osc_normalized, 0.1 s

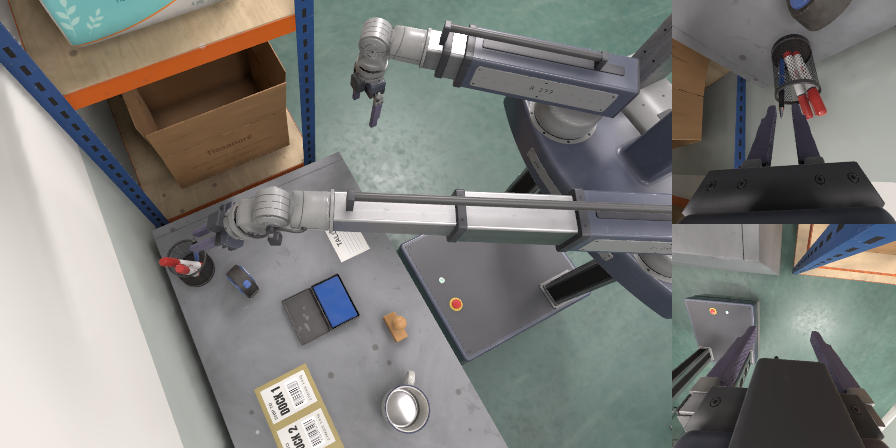R 385 -447 918, 0 0 -100, 0 -100 0, 80. L 874 -271 987, 63 -31 -71, 48 88 4, 22. Camera 787 113 1876, -19 -31 -93, -89 45 4

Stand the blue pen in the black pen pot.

[0.000, 0.000, 0.000, 0.000, 0.000, 0.000, -1.00, -0.109, 0.055, 0.049, -0.025, -0.058, 0.000, -0.25]
